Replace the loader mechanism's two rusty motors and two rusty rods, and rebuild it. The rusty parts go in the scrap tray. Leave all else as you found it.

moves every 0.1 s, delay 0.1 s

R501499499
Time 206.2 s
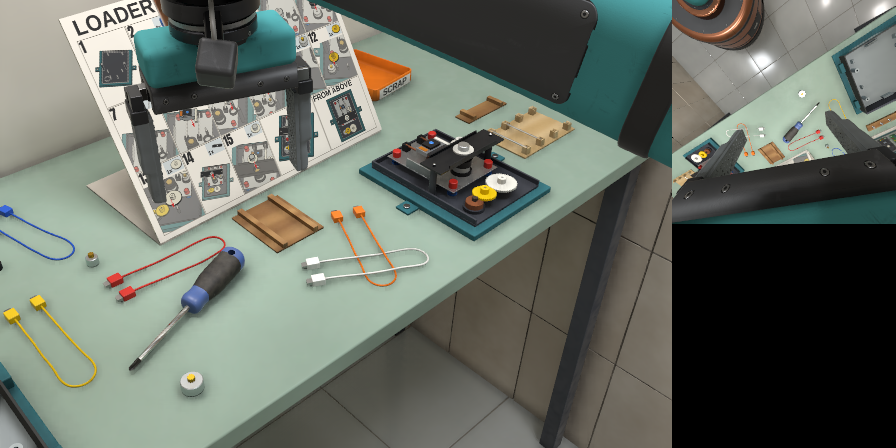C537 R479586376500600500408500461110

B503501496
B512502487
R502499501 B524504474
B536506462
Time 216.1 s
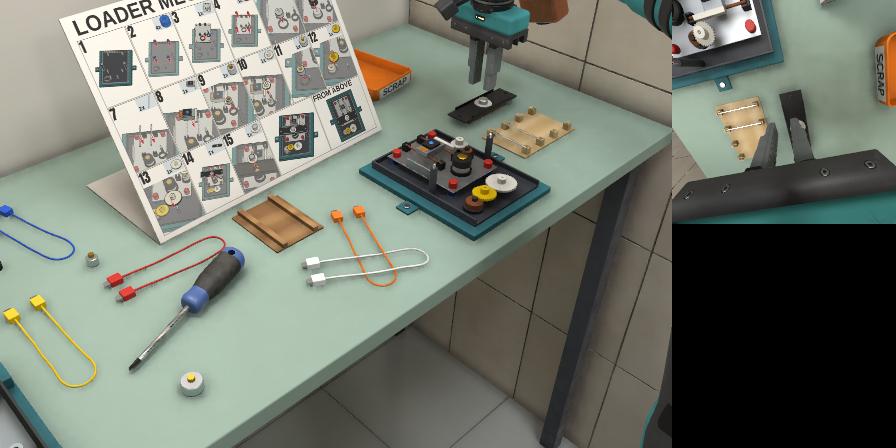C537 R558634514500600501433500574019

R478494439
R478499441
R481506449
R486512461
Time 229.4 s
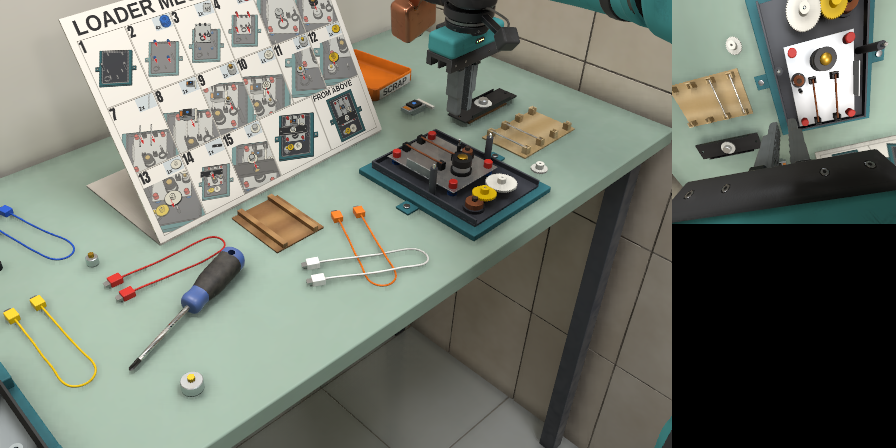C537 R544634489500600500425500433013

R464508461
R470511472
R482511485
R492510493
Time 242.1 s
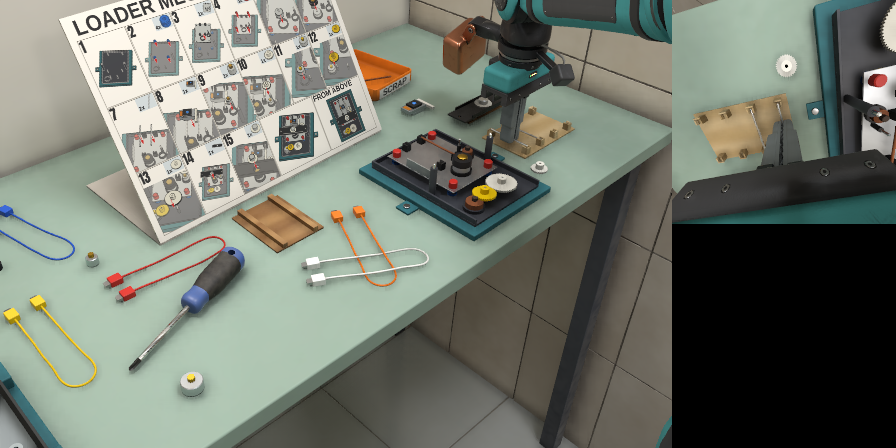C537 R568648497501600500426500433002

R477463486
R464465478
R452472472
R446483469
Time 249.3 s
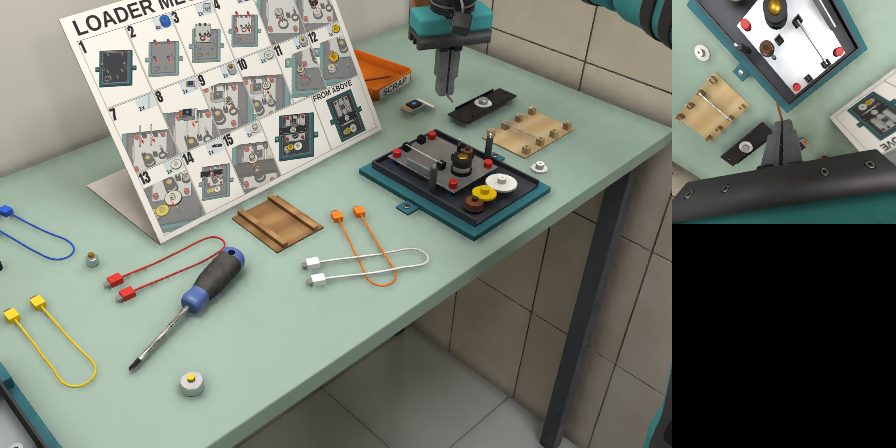C537 R542632507500600500402500483002

R501497535500521500500
R499497535500522500500
R497498535501522500500
R496499535501521500500
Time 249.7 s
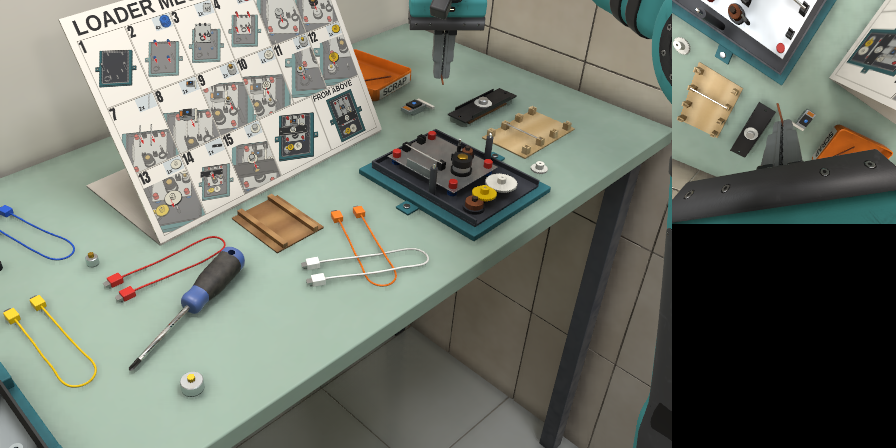C537 R542631520500600500400500510002

R494499534500521500500
R492500533500521500500
R489501533500522500500
R486501532501521500500
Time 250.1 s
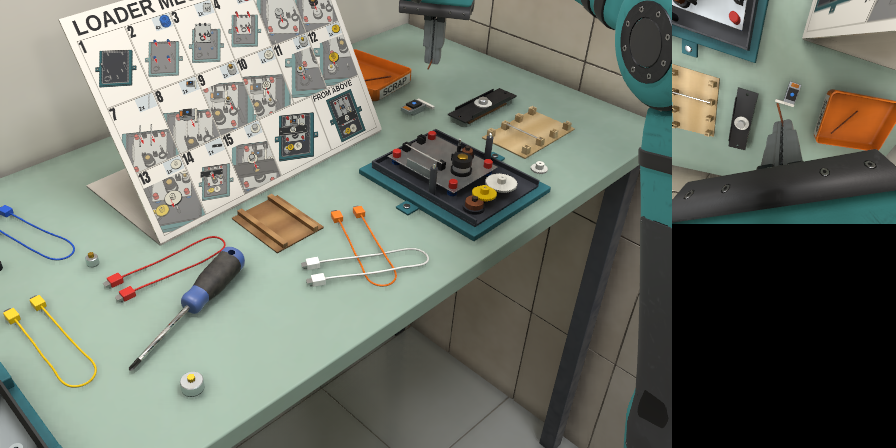C537 R539631533500600500407500536002

R483502531500521500500
R481503529500521500500
R479504527500522500500
R477505525501522500500
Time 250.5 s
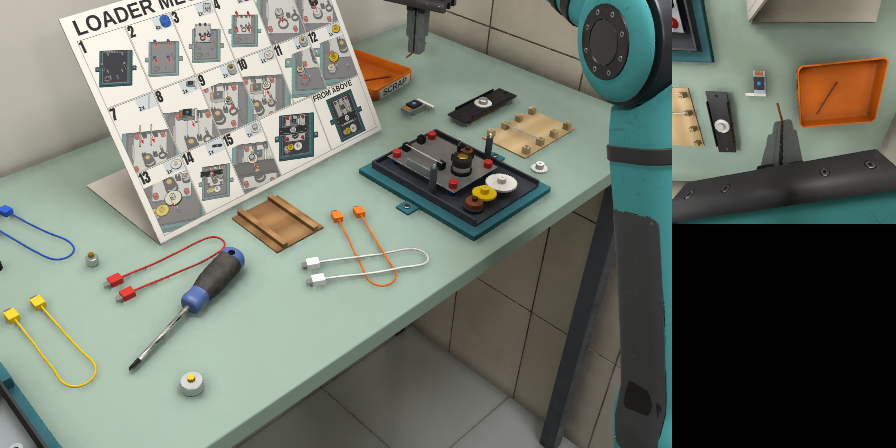C537 R534632543500600500418500557002

R475506522501521500500
R473508520500521500500
R472510517500521500500
R471513515500522500500
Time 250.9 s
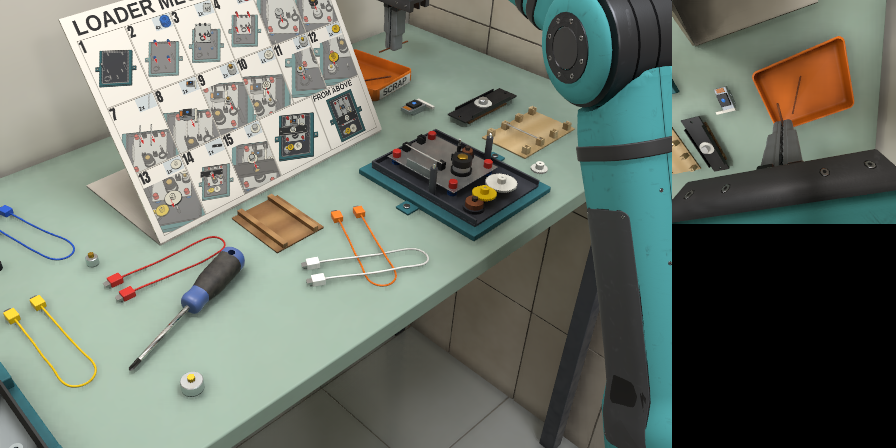C537 R525635552501600500437500577002

R474517511500521500500
R477520509500520501500
R485525505500515501500
R492526502501510501500
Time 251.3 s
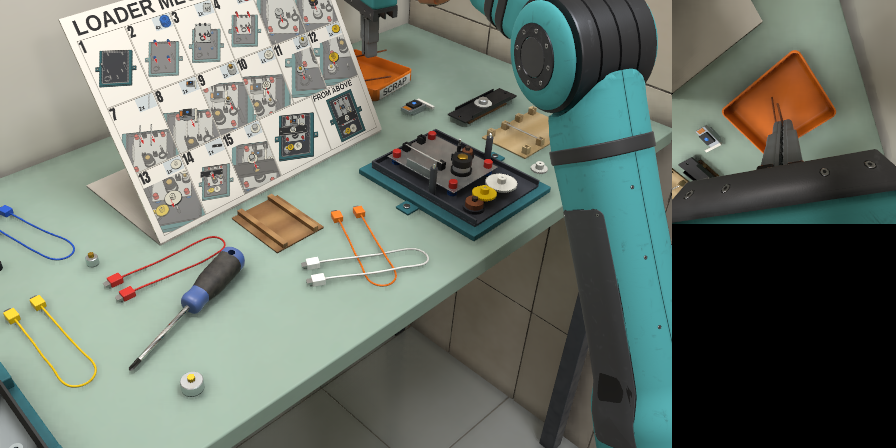C537 R514643557501600500462501593002

R498521499501505500500
R500512499
R501504499
hold
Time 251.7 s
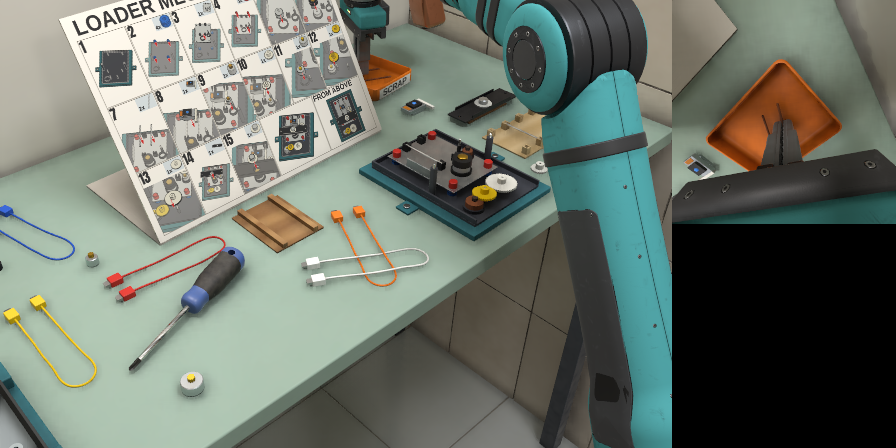C537 R512650557501600500468500595002

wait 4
R501498499
hold
hold
R501498499500500500514
R501498499500500500511
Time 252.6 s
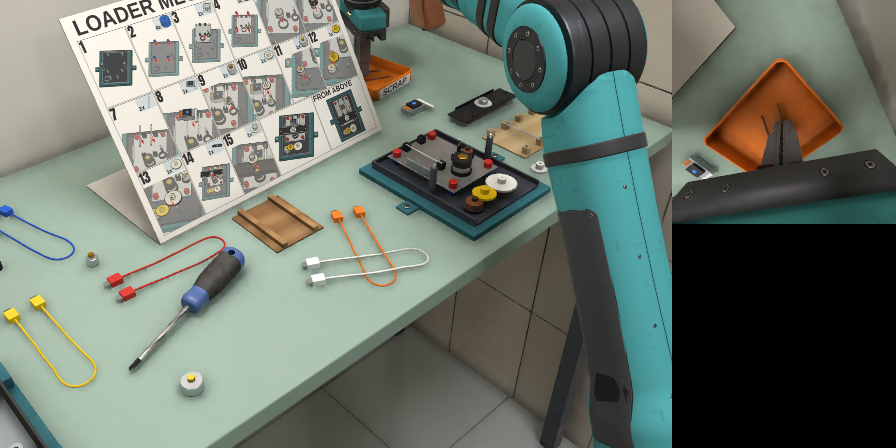C537 R513650557501600500468500595002

hold
hold
hold
hold
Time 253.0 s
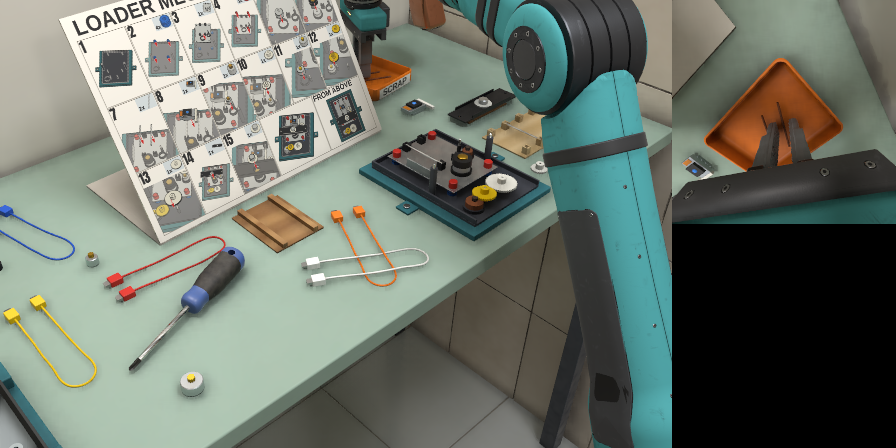C537 R513650557501600500468500595016

hold
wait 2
R501488499
R502479498500499500500
R507473495500493500500
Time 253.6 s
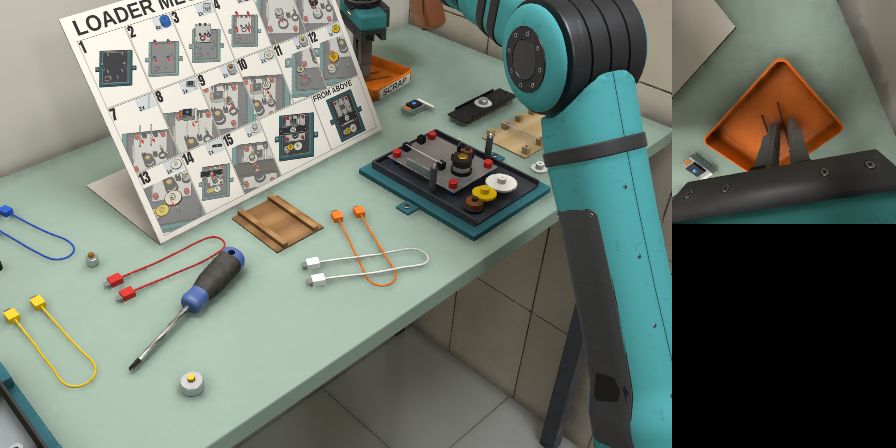C537 R513648558501600500468500595013

R514475490500485500500
R522480486500480500500
R526485482500478500500
R528489481500478500500
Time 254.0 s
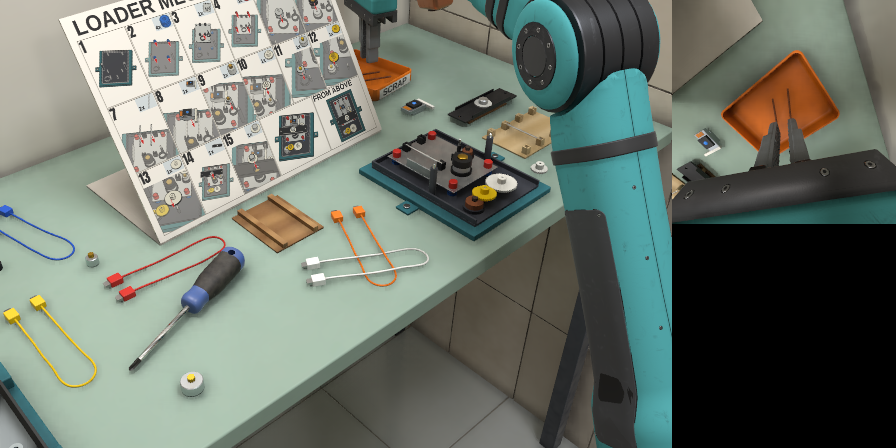C537 R517641555501600500455500589013

R528492480500478500500
R529493480500478500500
R528493479500477500500
R528494478500477500500
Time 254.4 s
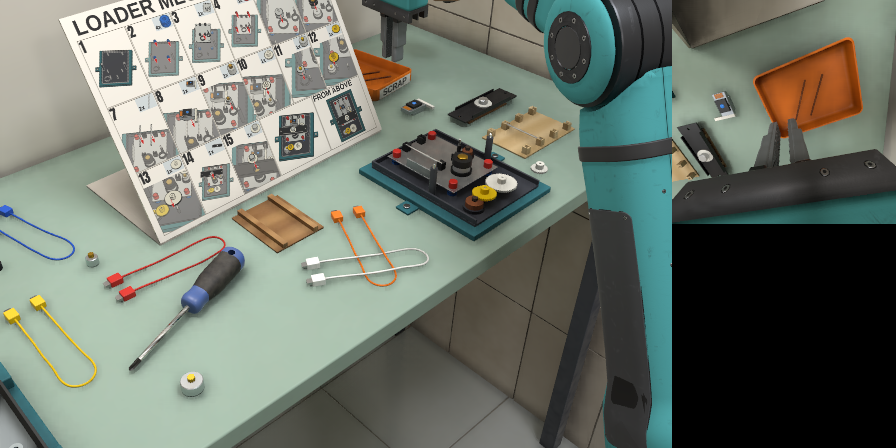C537 R527638548501600500432500573013

R528495478500478500500
R528496478500478500500
R527497477500478500500
R527497476500478500500
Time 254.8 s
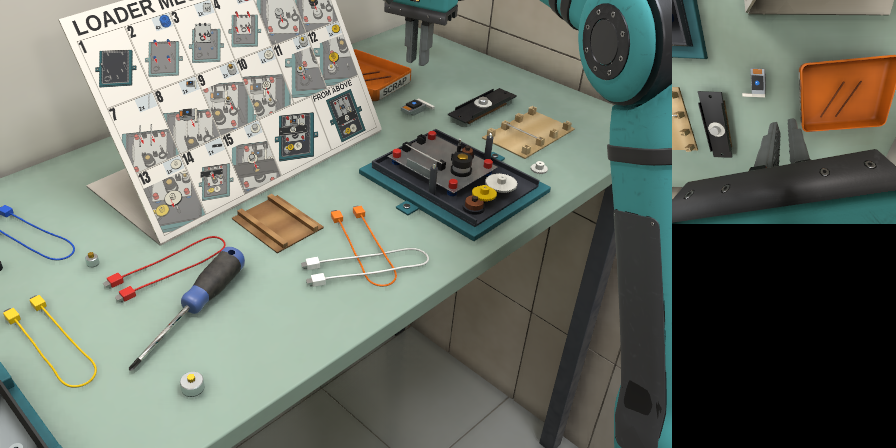C537 R538637540500600500412500547013

R527497476500478500500
R527497477500478500500
R526498476500478500500
R526499476500478500500
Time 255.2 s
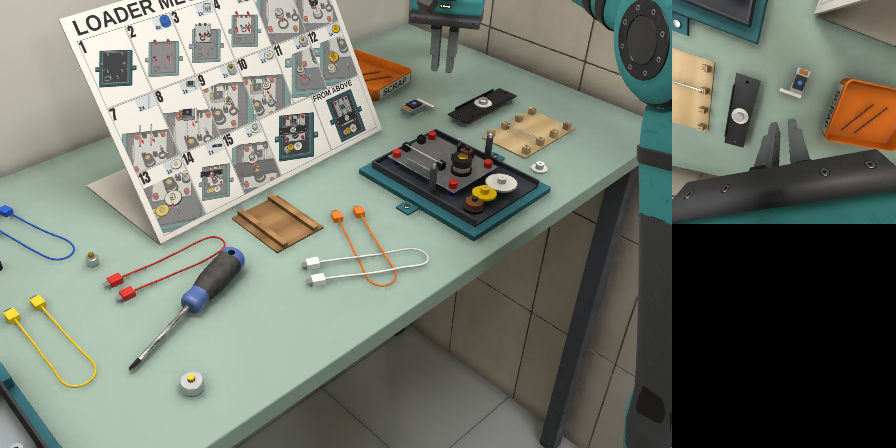C537 R546637533500600500403500524013

R526499475500478500500
R525500475500478500500
R525500474500478500500
R525501474500478500500
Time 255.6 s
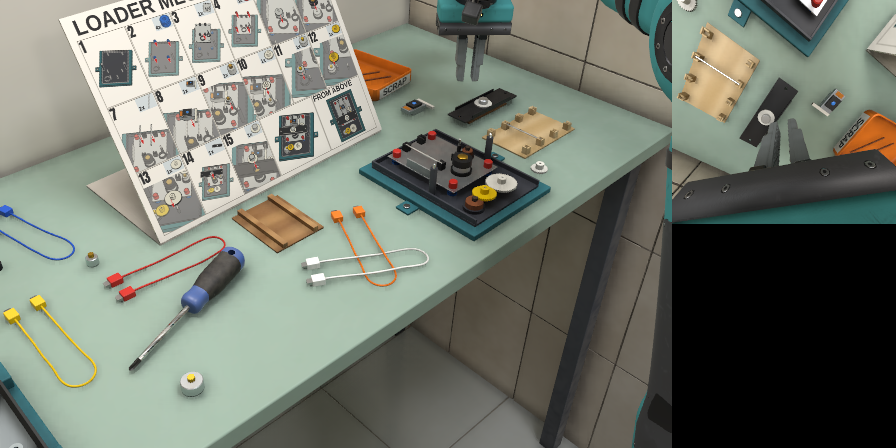C537 R556637524500600500400500496013

R525501474500478500500
R524502474500478500500
R524503473500478500500
R523504473500477500500
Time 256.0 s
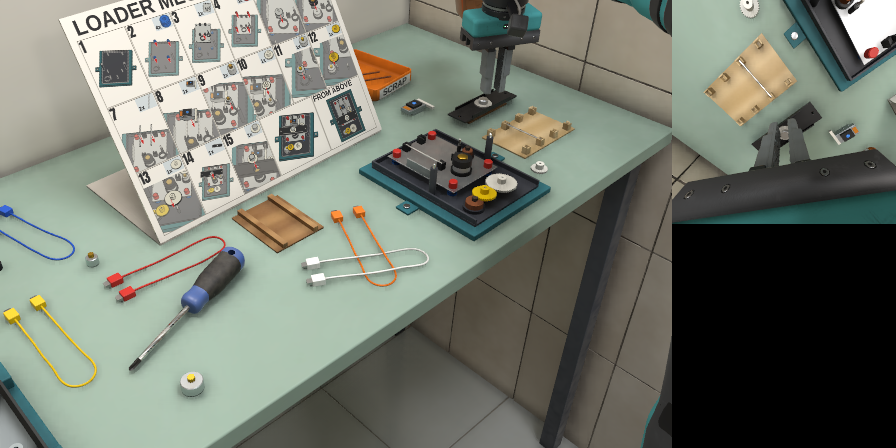C537 R565638516500600500405500469013

R522506474500477500500
R520510476500478500500
R516514479500480500500
R510513486500486500500
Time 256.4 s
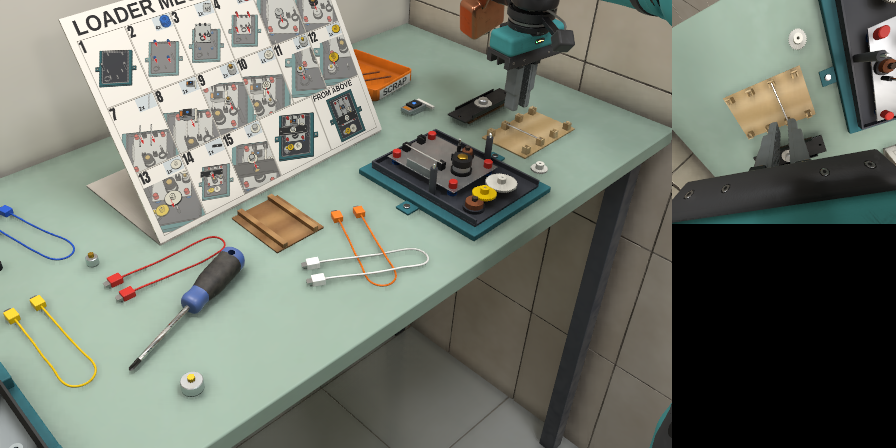C537 R573641507500600500418500443013

R505510493
hold
R501502499
hold
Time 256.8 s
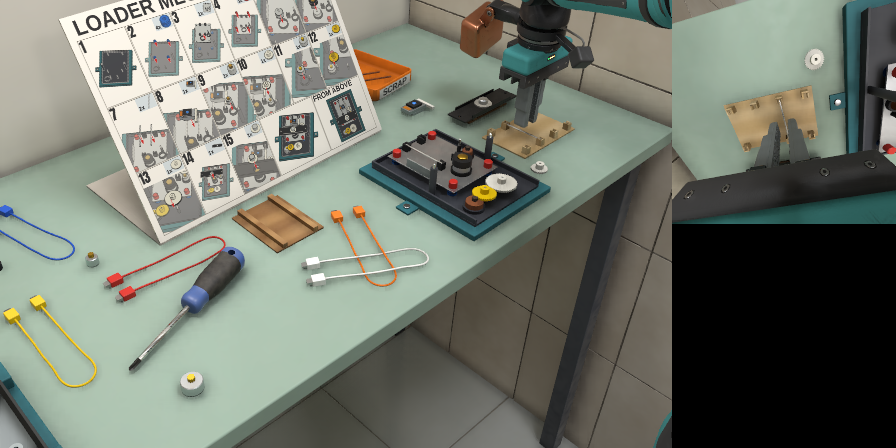C537 R575645503499600500426500433013

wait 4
R499499499
hold
hold
hold
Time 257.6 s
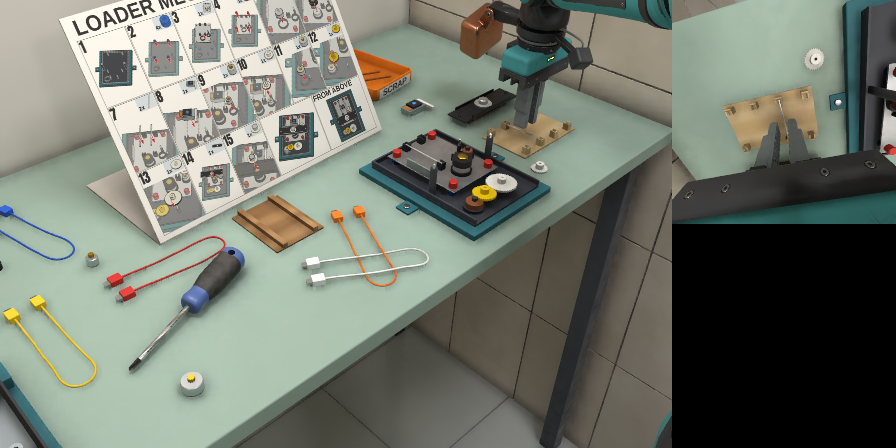C537 R575645503500600500426500433013

R500504499
R500509499500500499500
R500511499
R501509500
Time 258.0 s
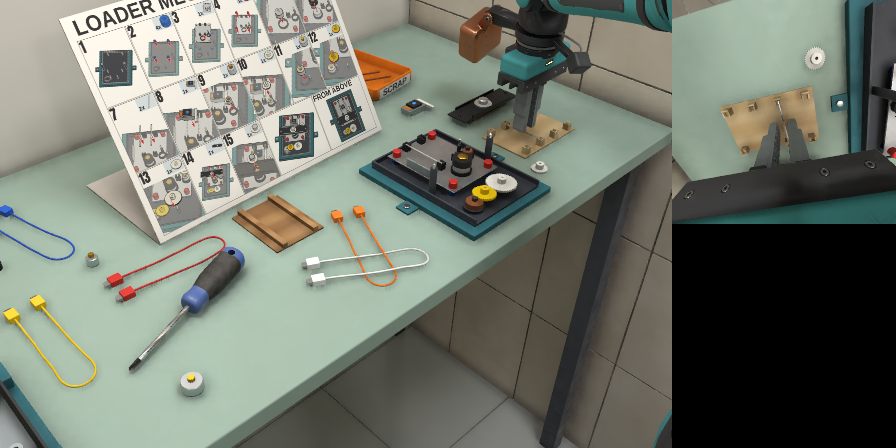C537 R575648503500600500426500433013

hold
R501502499
hold
R500499499500500500487
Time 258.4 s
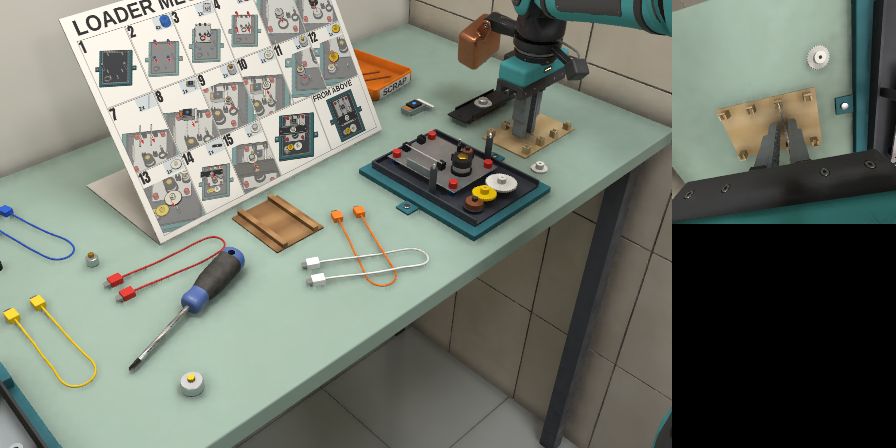C537 R575650503500600500426500433013

hold
hold
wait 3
R501494499
R500488498
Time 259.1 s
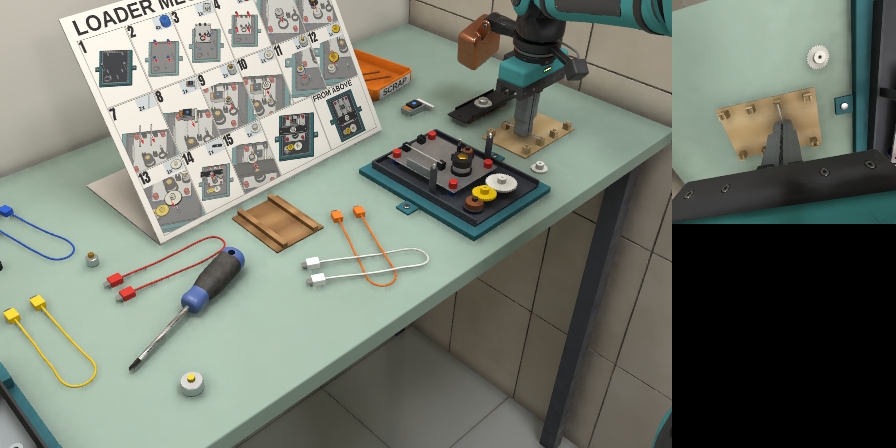C537 R575650503501600500426500433001

R495478496
R487471492
R473469484
R459472476
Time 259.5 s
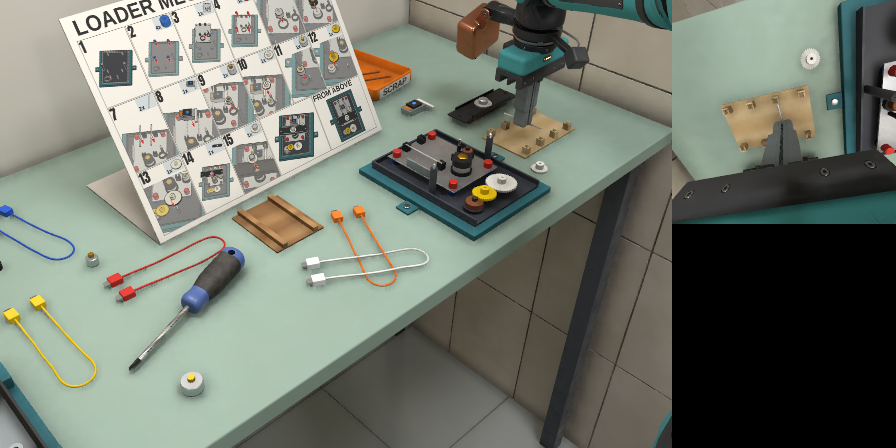C537 R573643502500600500426500433001

R449479471
R446486469
R445494469
R447500470
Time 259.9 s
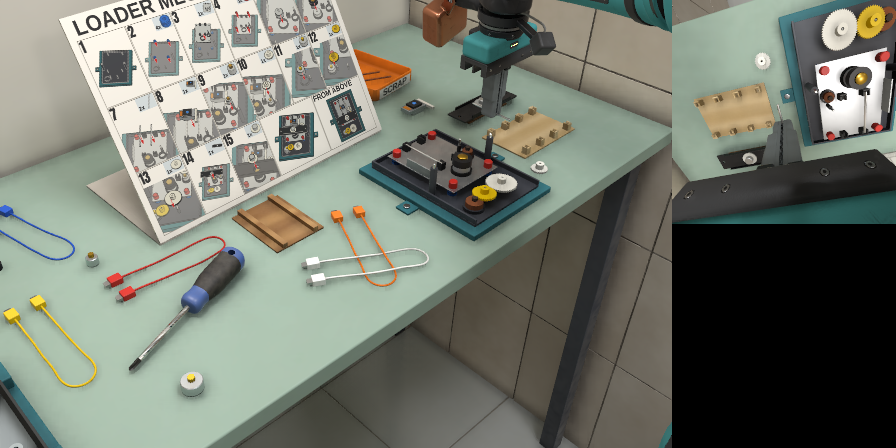C537 R557636493501600500426501433001

R457508475
R470513482
R484512490
R494509495
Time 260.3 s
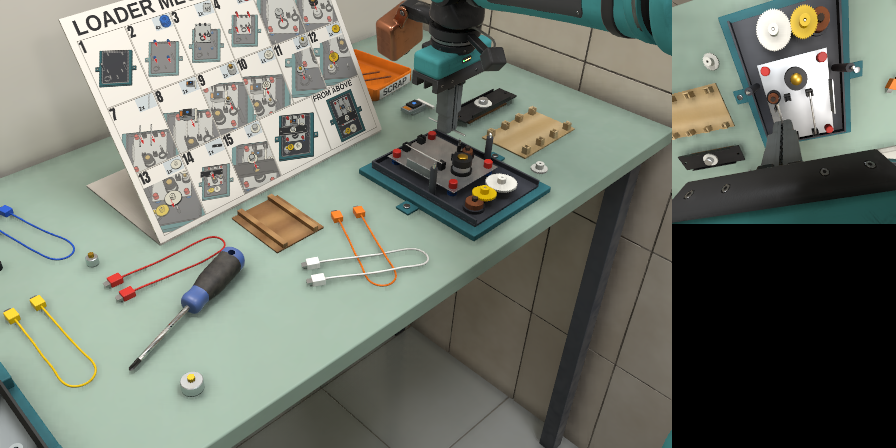C537 R540638483501600500426501433001

R499504498500500501500
hold
hold
R501502499500500501500
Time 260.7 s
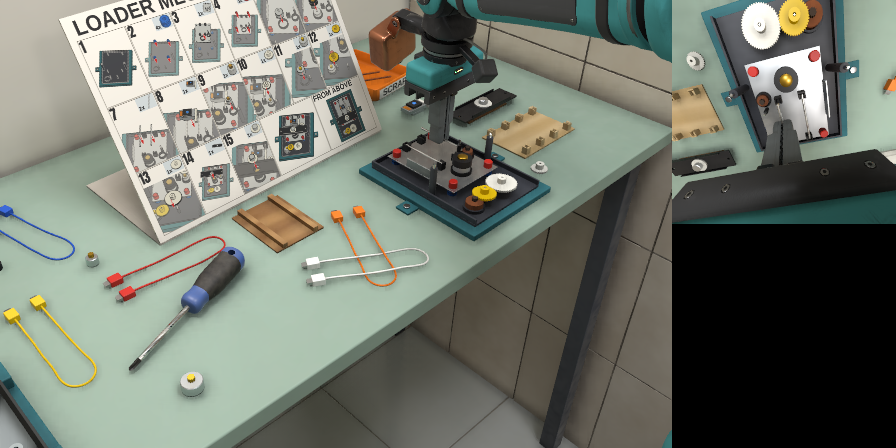C537 R539640483500600500426500433001

R501505499
R501507499
R500506499
R500505499
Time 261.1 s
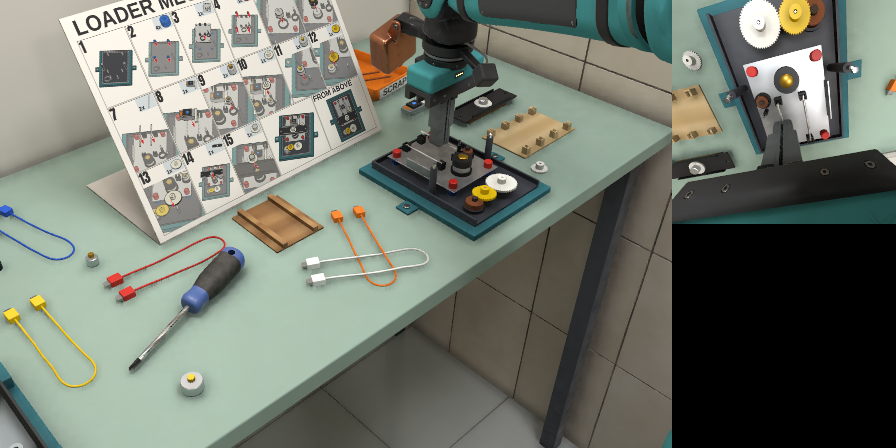C537 R539642483500600500426500433001

R501505498
hold
R501501499
hold
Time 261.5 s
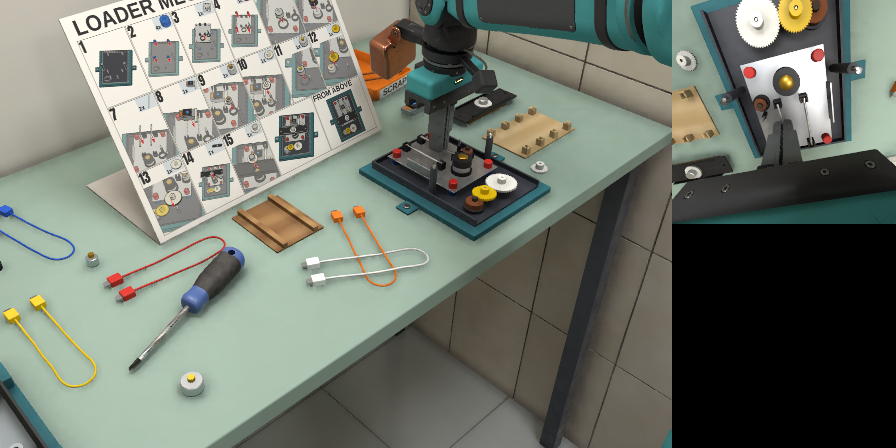C537 R539644483500600500426500433001

hold
hold
R501499499500500500514
R501499499500500500512
hold
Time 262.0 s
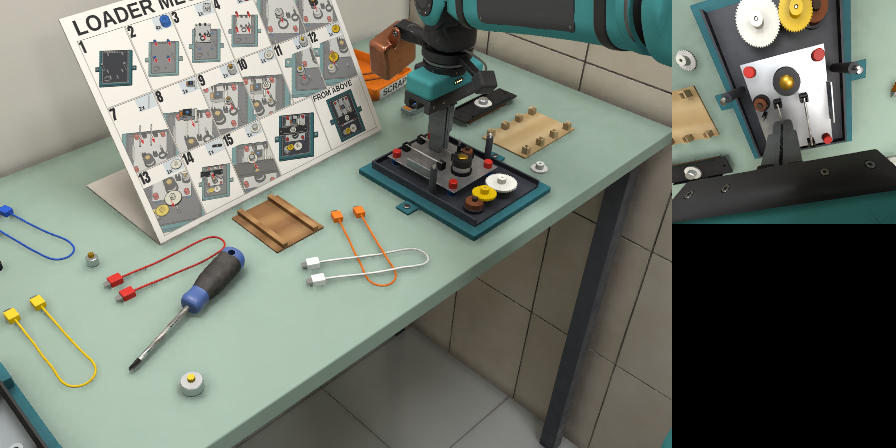C537 R539644483500600500426500433013

hold
hold
R500499499
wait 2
R501490499
R502482500
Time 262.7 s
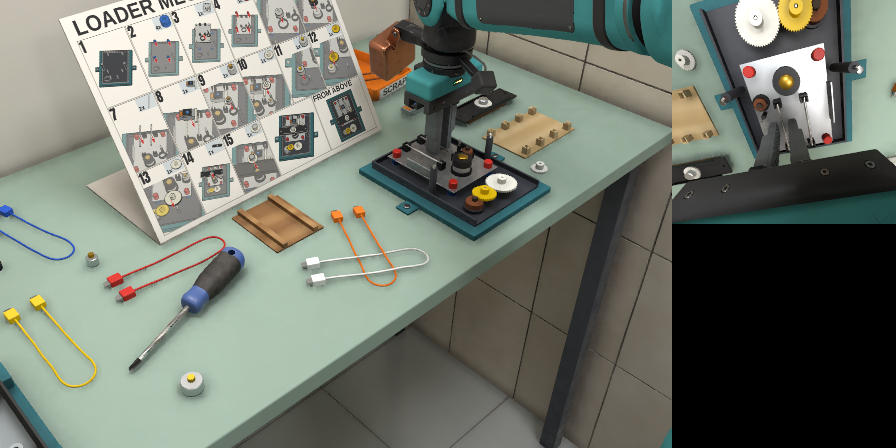C537 R539644483500600500426500433013

R506478504
R511480511
R520485525
R527489537500500500539
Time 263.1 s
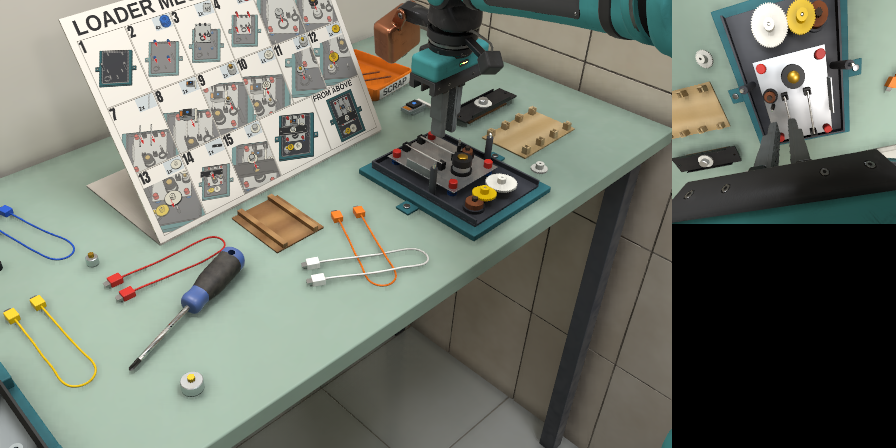C537 R541637486500600500426500433013

R527493549
R520495554
R505499556
R490503555
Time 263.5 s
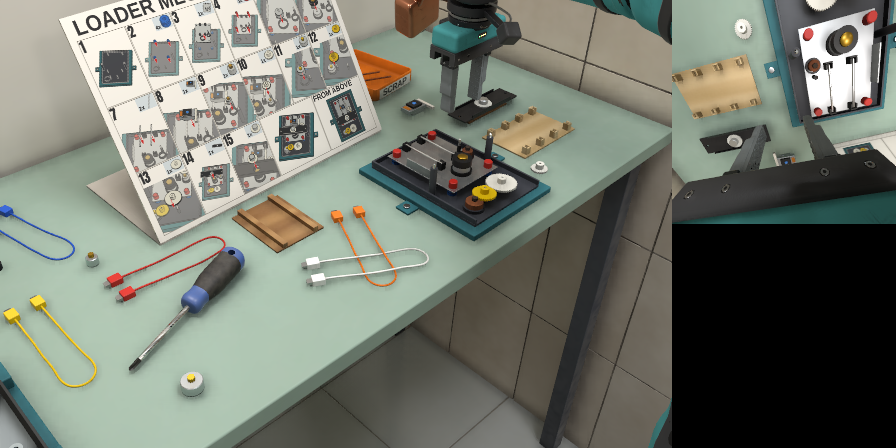C537 R549635506499600499426499433052

R475508551
R466512544
R466516532
R472518521
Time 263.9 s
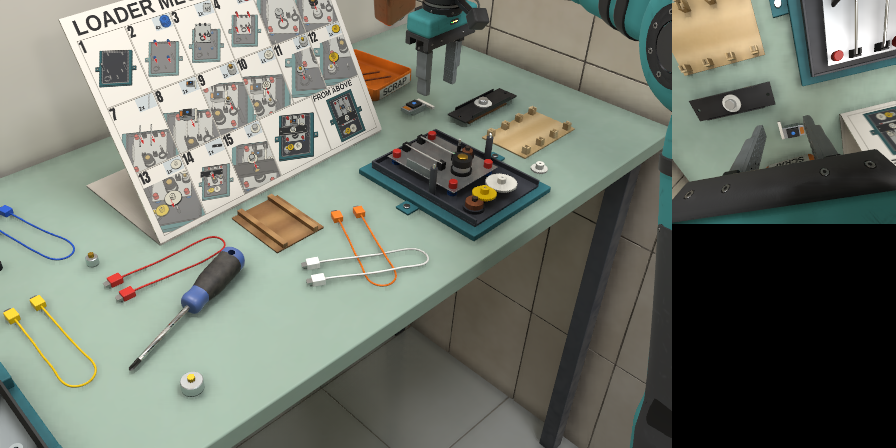C537 R540639521500600499426499433052

R484516510
R494511504
R499505500
hold
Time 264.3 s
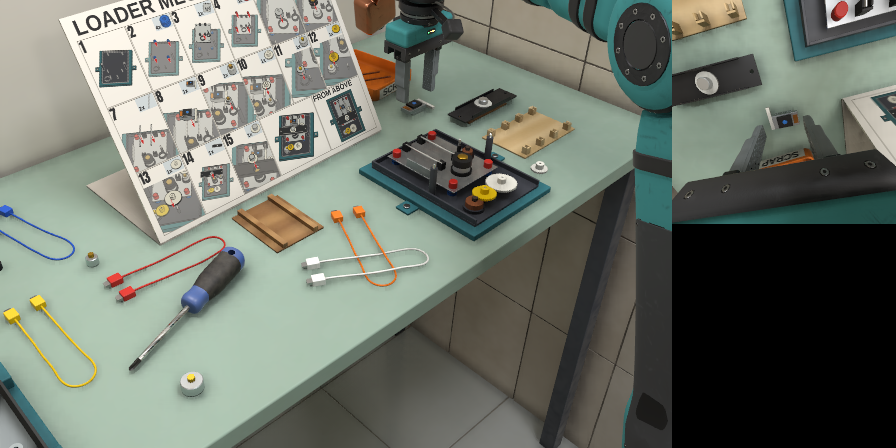C537 R534645526500600500426500433052

hold
hold
R501503499
R501508499
R501513499501501500500
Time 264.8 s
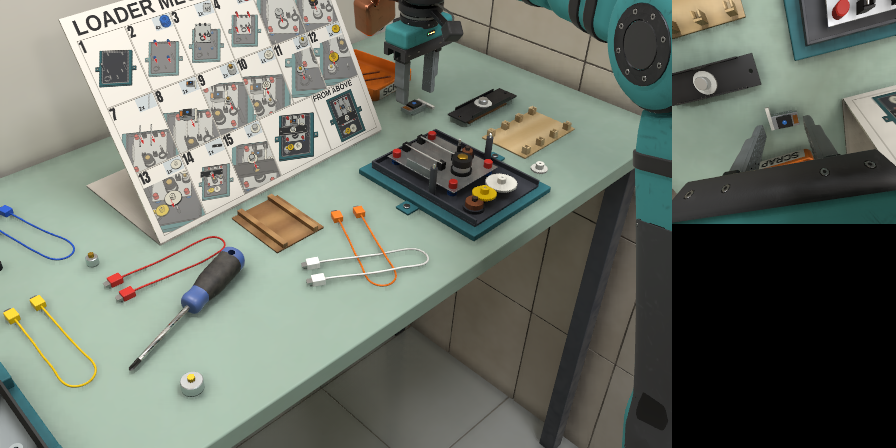C537 R534646526500600500426500433052

R500515499
R500511498
hold
R501500499
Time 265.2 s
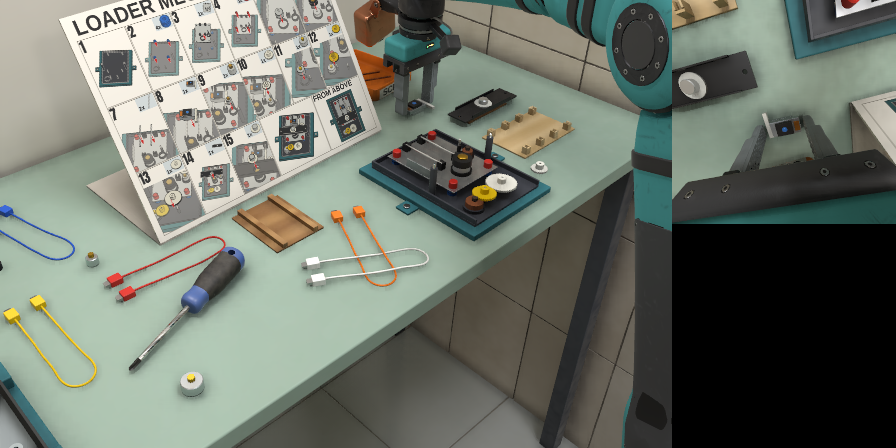C537 R534650526500600500425500434052

hold
R501499499500500500460
R501498499500500500460
R501498499500500500460
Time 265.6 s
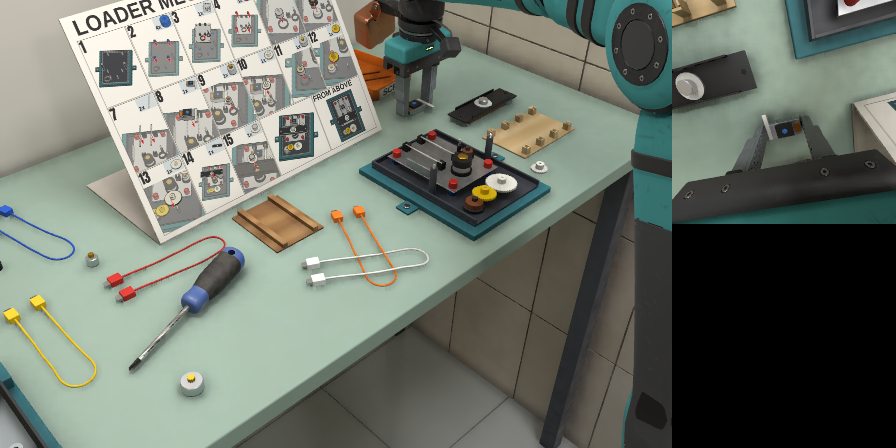C537 R534651526500600500425500434043

R501498499500500500490
R500499499500500500490
R500499499500500500490
hold
R501498499
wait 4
R501494499
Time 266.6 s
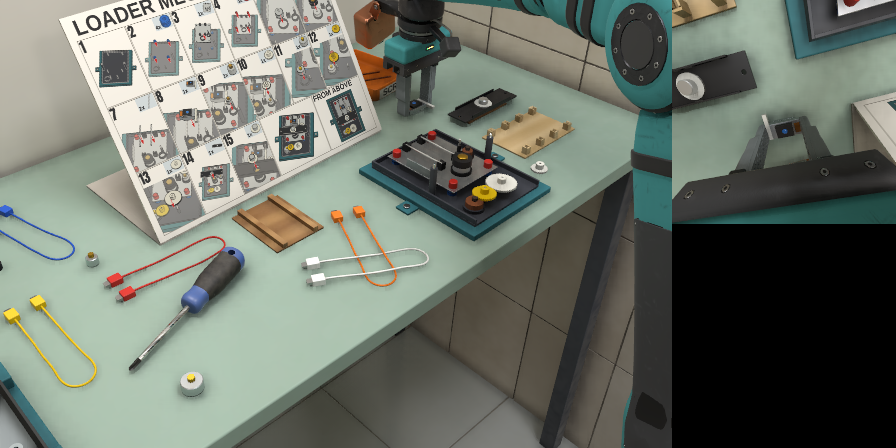C537 R534651526500600500425500434043

R501488498
R505478495
R512470490
R523467479
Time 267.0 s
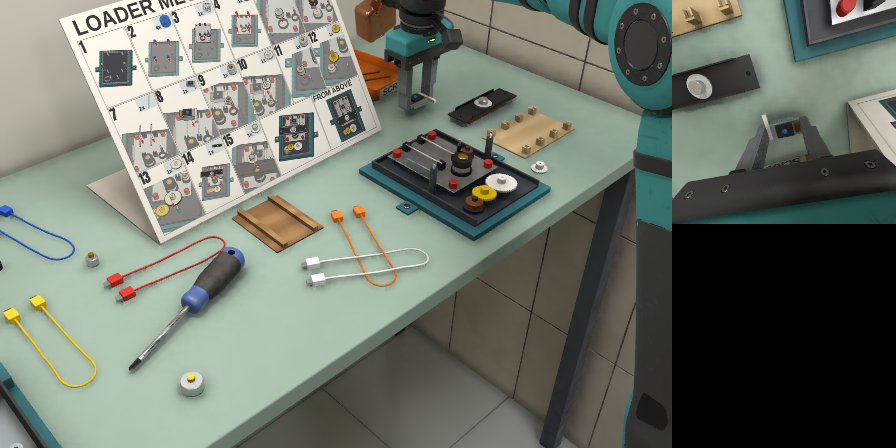C537 R535646525500600500425500434043

R533468467
R534474454
R528480446
R512488440
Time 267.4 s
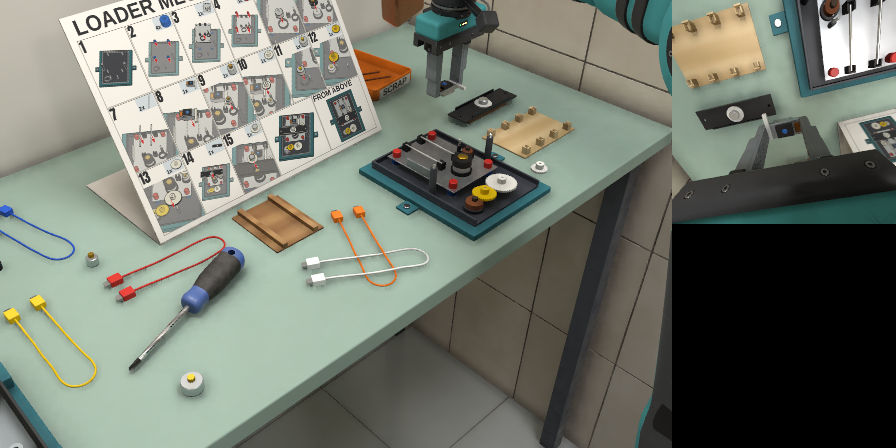C537 R546635510500600501425500434043

R498493438
R483498439499499500500
R474502443
R472507455
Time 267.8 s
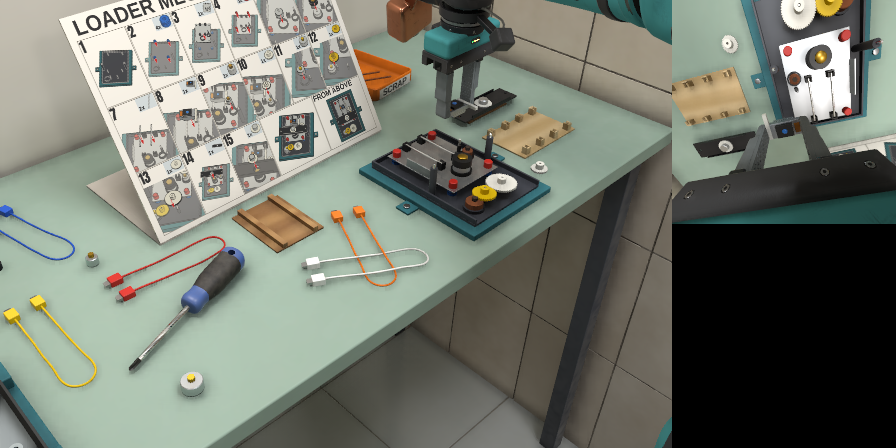C537 R544634491500600501426501433043

R476510467
R485511482
R494508492
R499504498
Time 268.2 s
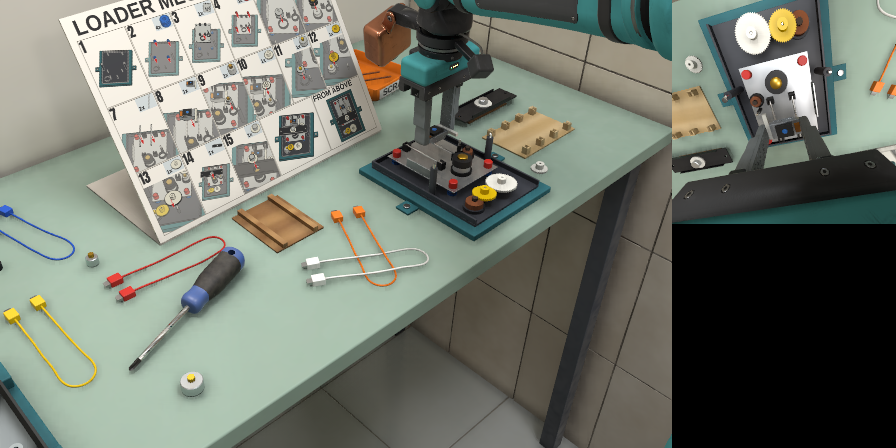C537 R536638480500600500426500433043

hold
hold
hold
R501503499
R501507499
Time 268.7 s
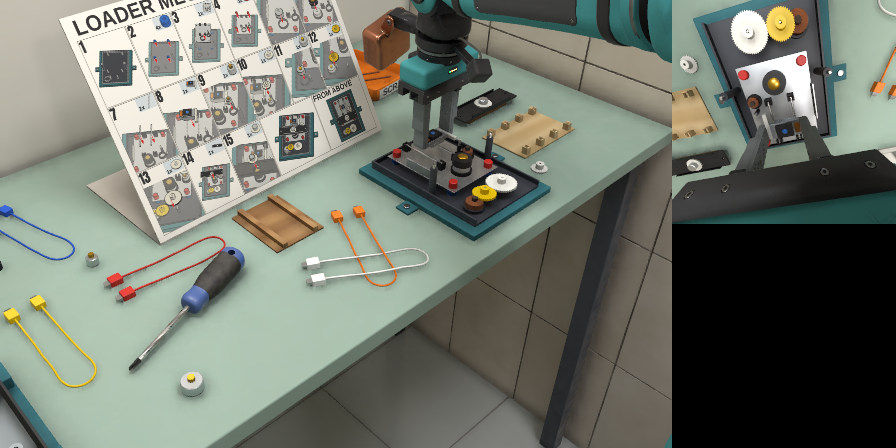C537 R536639480500600500426500433043

R501508499
R500506499501500500500
R500504499
R501504498
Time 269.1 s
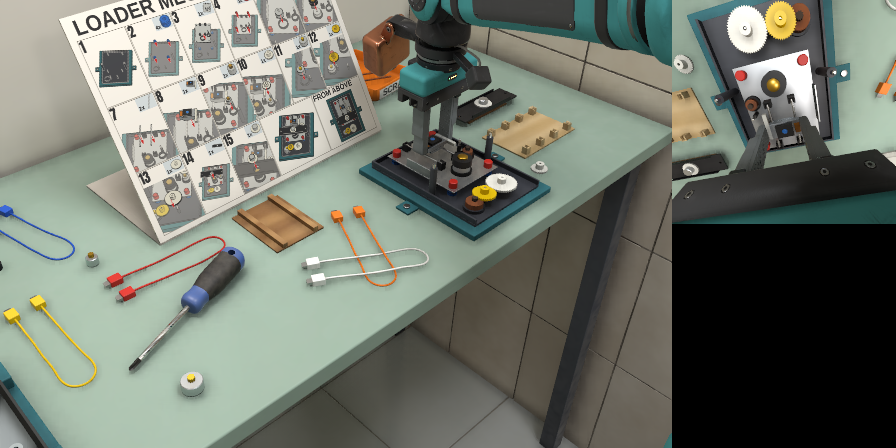C537 R536642480500600500426500433043

hold
R501500499
hold
hold
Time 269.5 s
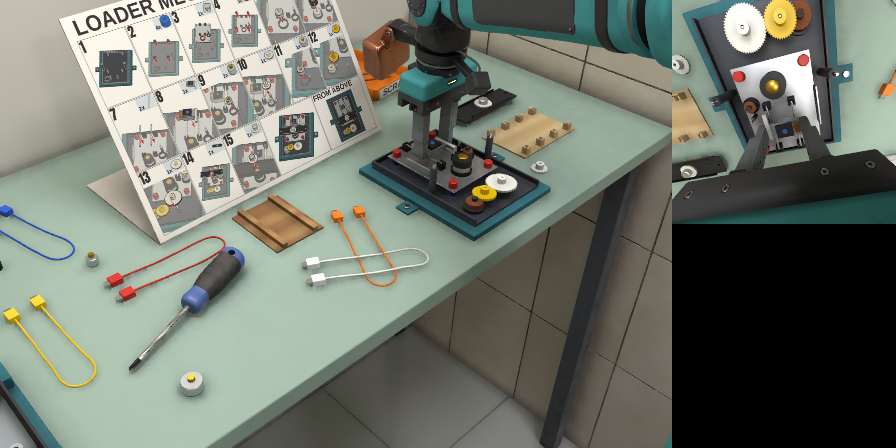C537 R536643480500600501426500433043

hold
R501499499500500500514
R501499499500500500509
hold
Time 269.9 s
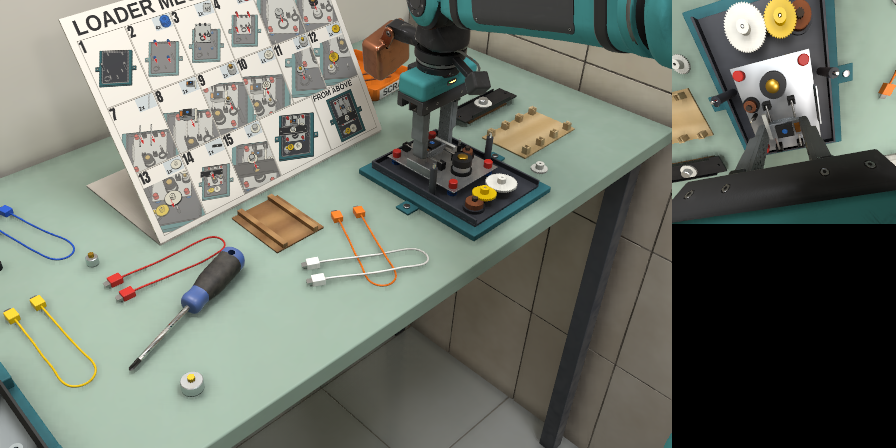C537 R536643480500600500426500433052

hold
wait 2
R500491499
R500483499
R501479498500494500500
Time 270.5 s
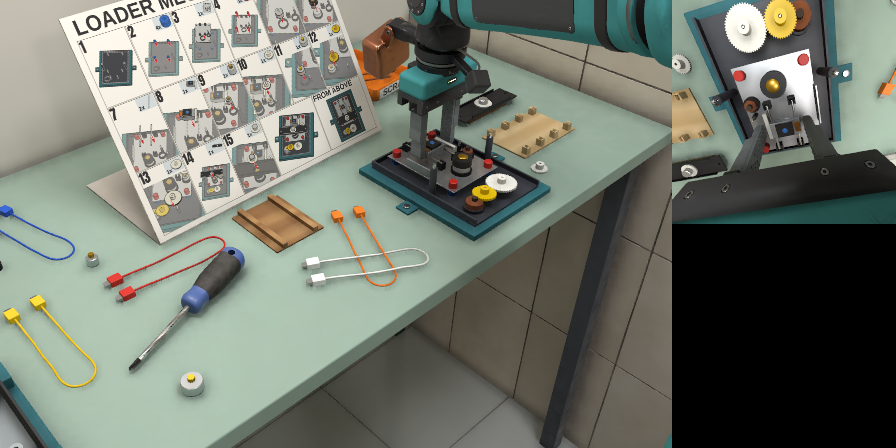C537 R536642480500600500426500433052

R503481498500488500500
R506484499500483500500
R509487499500482500469
R512489498500481500500
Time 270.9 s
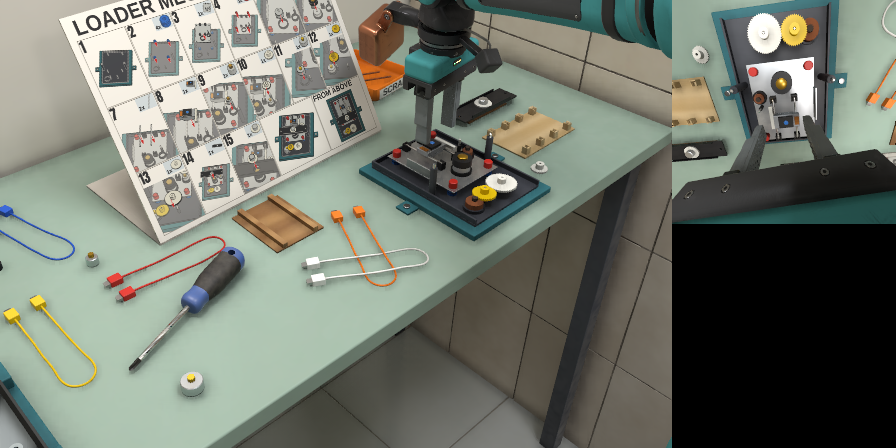C537 R538635480500600500439500421043

R513491498500480500500
R515492498500480500500
R515494498500481500500
R516496497500481500500
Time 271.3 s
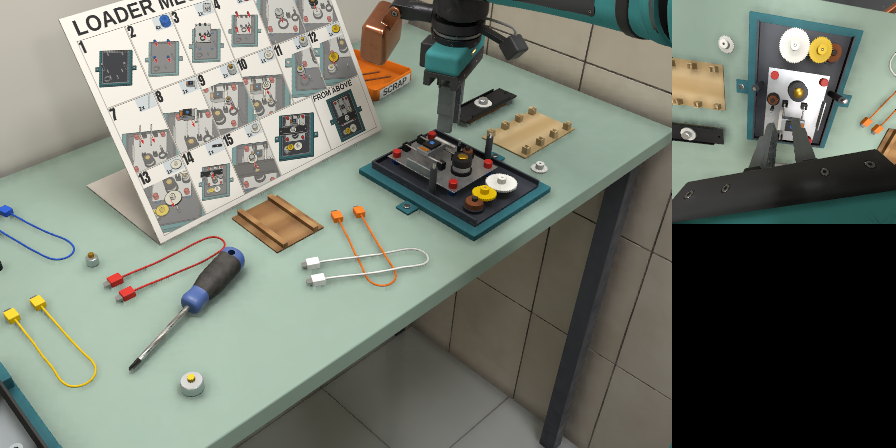C537 R542632480500600500458500409021

R516498497500481500500
R516500497500480500500
R514503498500481500500
R511508498500484500500
